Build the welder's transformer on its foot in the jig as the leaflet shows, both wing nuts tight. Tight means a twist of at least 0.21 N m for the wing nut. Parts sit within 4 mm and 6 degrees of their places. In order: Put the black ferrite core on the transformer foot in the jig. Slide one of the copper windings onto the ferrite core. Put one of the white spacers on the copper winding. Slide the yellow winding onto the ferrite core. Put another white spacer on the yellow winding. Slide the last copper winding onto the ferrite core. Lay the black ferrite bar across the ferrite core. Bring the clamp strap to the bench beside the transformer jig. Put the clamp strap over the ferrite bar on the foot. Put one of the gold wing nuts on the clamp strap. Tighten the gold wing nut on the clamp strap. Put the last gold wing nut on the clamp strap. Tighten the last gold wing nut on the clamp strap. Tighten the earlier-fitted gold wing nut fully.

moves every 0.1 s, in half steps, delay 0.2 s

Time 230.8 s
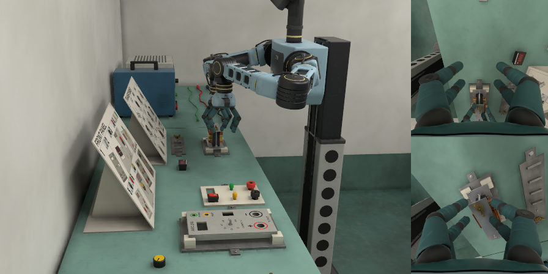C518 R511630684499600502401499511037t519473631i519527631m481526631r481473631e510580762 L515617638496600500401496489055t519536631i519465631m481465631r481536631e566570581

R502498502500372502500e496480500
R502500502500370500500
R502500502500370500500
R502500502500370500500
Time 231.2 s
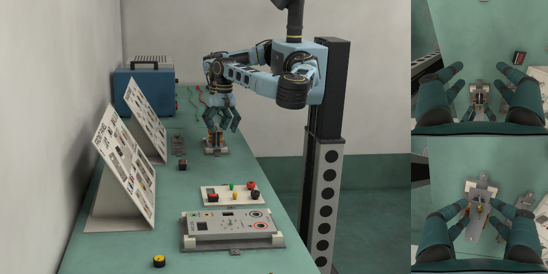C518 R512630683497600501415498448037t519473631i519527631m481526631r481473631e510578761 L515617638496600500401496489055t519536631i519465631m481465631r481536631e566570581

R502498504500370500500
R502498502500368500500
R502498502500368500500e498484498
R502498502500370500500
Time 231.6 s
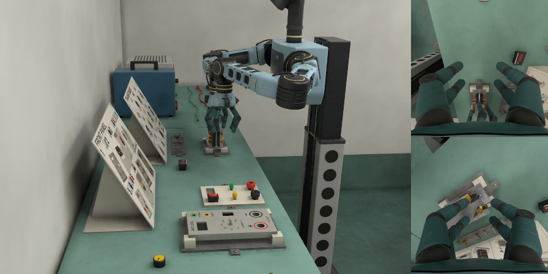C518 R513630684498600499476498403037t519473631i519527631m481526631r481473631e510576762 L515617638496600500401496489055t519536631i519465631m481465631r481536631e566570581

R502500502500370500500
R502500502500370502500
R500498498500380502500
R494498492500404502500
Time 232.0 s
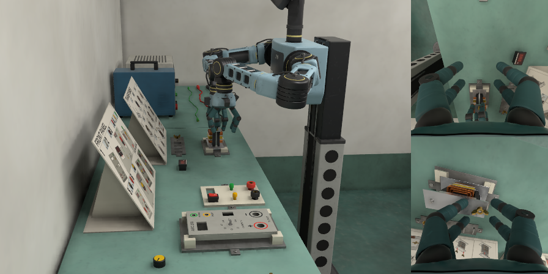C518 R513630685499600497559498419037t519473631i519527631m481526631r481473631e509574762 L515617638496600500401496489055t519536631i519465631m481465631r481536631e566570581

R490498486500430500500
R491500480500446500500
R493500480500458500500
R498500488500474500500
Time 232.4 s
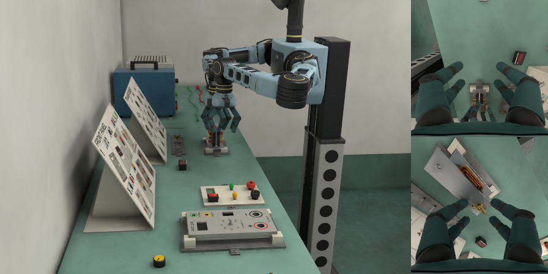C518 R511630683500600497586498448037t519473631i519527631m481526631r481473631e509573759 L515617638496600500401496489055t519536631i519465631m481465631r481536631e566570581

R500498496
R502498500500496502500
R502498502
hold
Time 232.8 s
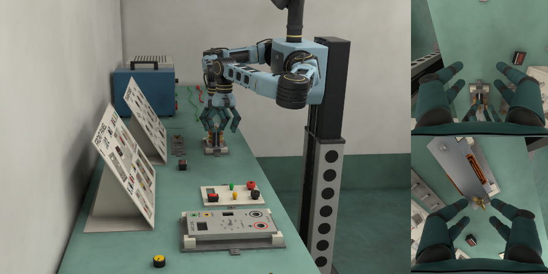C518 R511630682501600498591499459037t519473631i519527631m481526631r481473631e510573757 L515617638496600500401496489055t519536631i519465631m481465631r481536631e566570581

Rt500504500i500497500m500497500r500504500
R502500502t500507500i500493500m500493500r500507500
R504502502t500507498i500489497m500489497r500512497
Rt500505500i500495500m500495500r500506500
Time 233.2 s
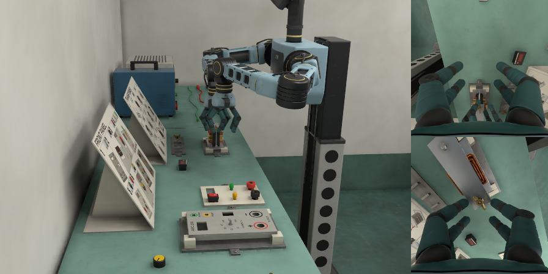C518 R511630681500600498591499459028t519478631i519523631m481522631r481478631e510573757 L515617638496600500401496489055t519536631i519465631m481465631r481536631e566570581

Rt500504500i500496500m500496500r500504500
Ri500498501m500498501r500502501
Rt500503501i500497501m500497501
Rt500505499i500493498m500493498r500508498
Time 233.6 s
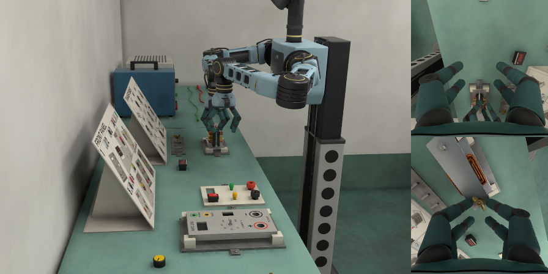C518 R511630681500600498591499459019t519483631i519518630m481517630r481483631e510573757 L515617638496600500401496489055t519536631i519465631m481465631r481536631e566570581

Rt500502500i500499500m500499500r500501500
Rt500503500i500497500
Ri500499501
Rm500501501
Rt500502500
Rt500503499i500498500
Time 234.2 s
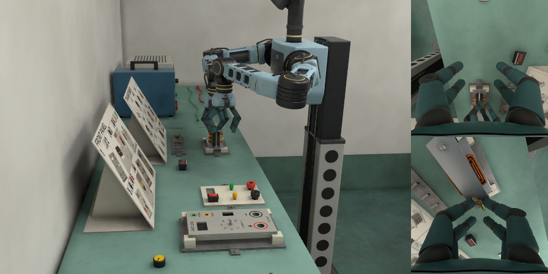C518 R511630682500600498591499459009t519487631i519513631m481515631r481485631e510573757 L515617638496600500401496489055t519536631i519465631m481465631r481536631e566570581

hold
Rt499504499i500497500
Ri500496500
hold
Rt500503499i500496500
Rt501503499i500496499
Ri500496498
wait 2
R500500504500510500500
R498500504500520500500e498494502
R498498504500528500500
R498498504500530500500
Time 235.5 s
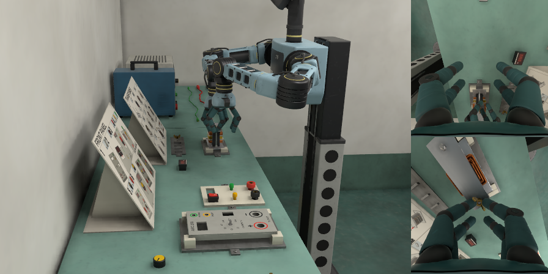C518 R511630682500600498590499456008t519488631i519512631m481515631r481485631e509573757 L515617638496600500401496489055t519536631i519465631m481465631r481536631e566570581

R498498506498530500500
R498500506498528500500
R498500506500528500500
R498500506500530500500
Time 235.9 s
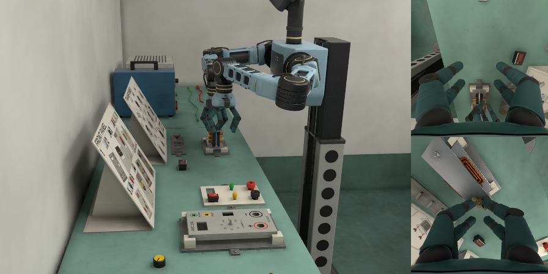C518 R510630682500600498581499442009t519488631i519513631m481515631r481485631e509573758 L515617638496600500401496489055t519536631i519465631m481465631r481536631e566571581

R498500506500530500500
R498500506500530500500
R498500506500528500500
R500500508500528500500
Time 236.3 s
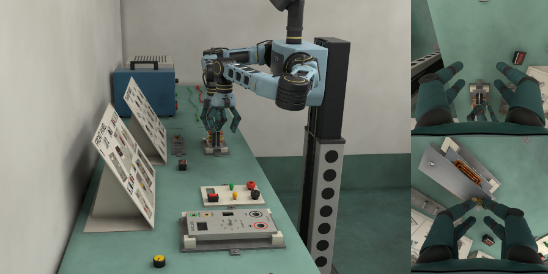C518 R510630682500600498568499427009t519488631i519513632m481515631r481485631e509573758 L515617638496600500401496489055t519536631i519465631m481465631r481536631e566571581

R500500508500530500500
R500500508500530500500
R500500508500530500500
R500500508500528500500
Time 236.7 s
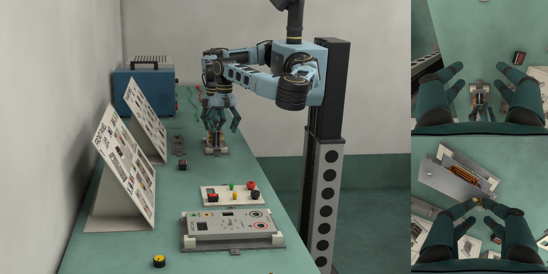C518 R509630683499600498554499416009t519488631i519513632m481515631r481485631e509574759 L515617638496600500401496489055t519536631i519465631m481465631r481536631e566571581

R500500508500528502500
R500500506500528502500
R500500506498530500500
R500500508498530500500
